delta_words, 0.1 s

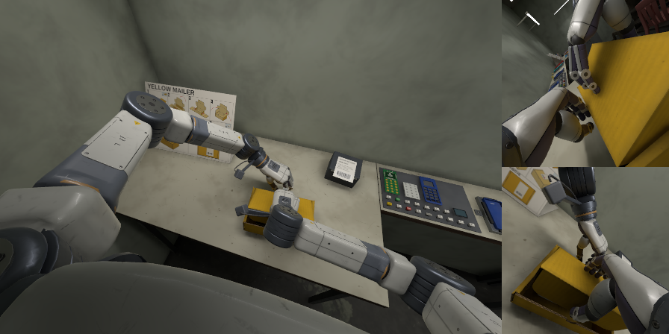R 87 595 282, 2 100 9, 27 -9 96, 78, tips 15 1 124, 21 94 125, 4 94 124, -13 93 122, -27 94 108. L 114 640 384, 23 97 -11, -87 26 42, 9, tips 15 -35 124, 21 -59 125, 4 -59 125, -12 -60 122, -28 -62 110. Head 18 52. Camera 1565, 0 79 62, 100 0 0

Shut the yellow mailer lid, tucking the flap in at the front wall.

R left 2 down 12 near 8 tipaway 2 tipright 1 close 13t499505501i500498500m500498500r500500500l500501500 L right 0 tipaway 0 open 1t500500500i500500500m500500500r500500500l500500500
